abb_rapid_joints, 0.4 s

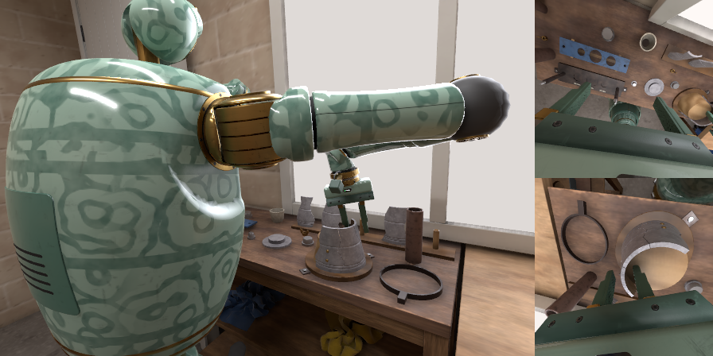R joints 106 62 -110 128 -136 104 -163, 402 -303 102, 4 -19 -98, -28 94 -19, 32. L joints 126 29 -104 94 147 -107 96, 501 124 283, 0 0 -100, 0 -100 0, 110. Torso joints 278. Base. Camera -249 -481 371, 81 55 -19, 55 -83 -7
T_ROB_R: MoveAbsJ [106.0,62.5,-109.5,127.5,-135.5,104.0,-162.9], vmax, fine, tool0;
T_ROB_R: g_MoveTo 32.0;
T_ROB_L: MoveAbsJ [126.4,28.7,-103.7,94.0,147.1,-107.1,96.2], vmax, fine, tool0;
T_ROB_L: g_MoveTo 110.0;
Set_torso [278.2];
Set_base [0.0,0.0,0.0];

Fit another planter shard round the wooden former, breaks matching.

T_ROB_R: MoveAbsJ [107.8,62.3,-109.0,128.2,-134.5,106.0,-163.6], vmax, fine, tool0;
Set_base [0.0,-0.1,0.0];
